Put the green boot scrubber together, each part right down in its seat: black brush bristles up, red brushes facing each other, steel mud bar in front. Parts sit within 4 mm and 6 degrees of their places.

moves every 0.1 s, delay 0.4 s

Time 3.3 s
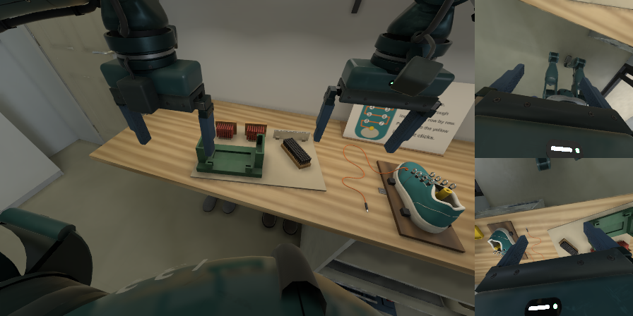C545 R553551316500600500403500526110e611508272 L475547312501600500597499475110e400506308

hold
B504500504
B514499515
B527498529
B540497543
B550497554
B557498562
B560498566
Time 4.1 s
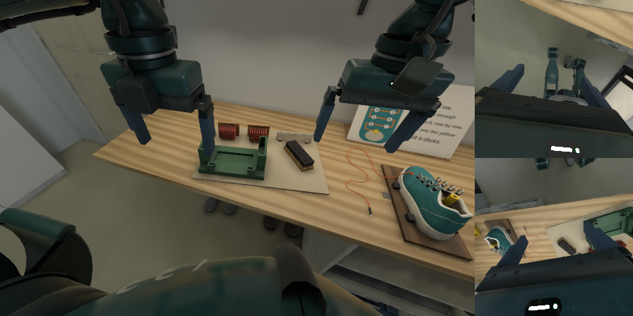C545 R553550316500600501403500526110e611508270 L475547312501600500597499475110e401506309

B561498567
B558498564
B553498558
B544498548
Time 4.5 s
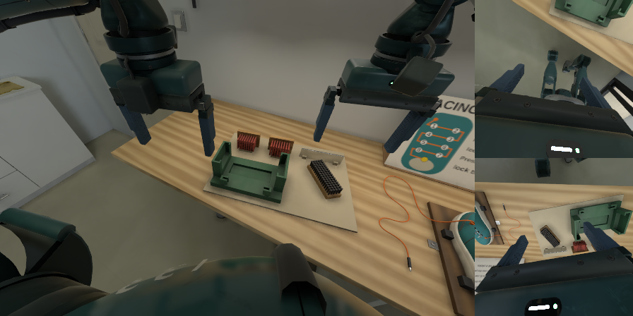C545 R552551316500600500403500526110e611508266 L475547312501600500597499475110e401506307

B533498537
B520498523
B507499508
hold
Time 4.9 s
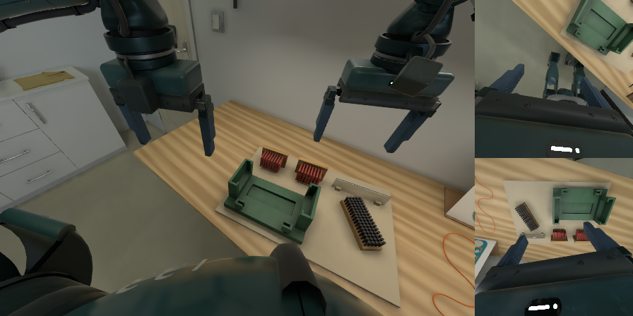C545 R552551316500600500403500526110e611508267 L475547312501600500597499475110e401506307

hold
hold
hold
hold
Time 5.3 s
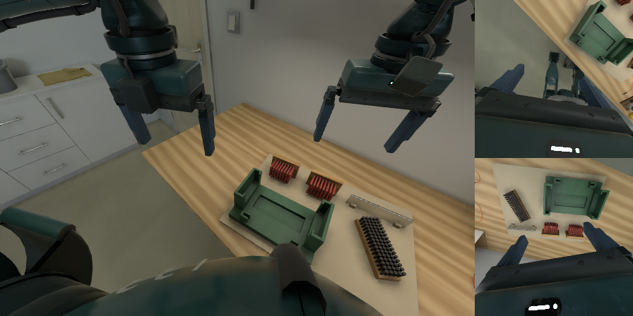C545 R553551316500600500403500526110e611508272 L475547312501600500597499475110e400506308

hold
R503505498500500500460
R508511497
R516521494500499500500
R522530491500498500500
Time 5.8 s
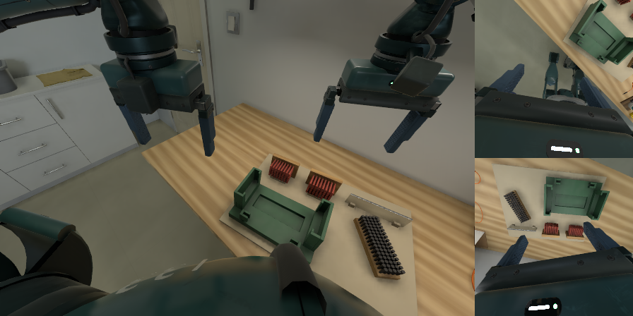C545 R553551316500600500403500526110e611508272 L475547312501600500597499475110e400506308

R526536489500497500500
R528538488500497500500
R529539487500497500500e520520475
R529539488500497500500
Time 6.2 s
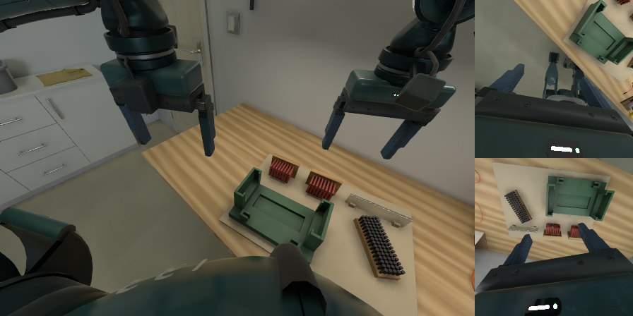C545 R555554315500600500403500526091e615511269 L475547312501600500597499475110e400506308

R529538488500497500500
R529539488500497500500
R528539487500497499500
R528539487500497499500
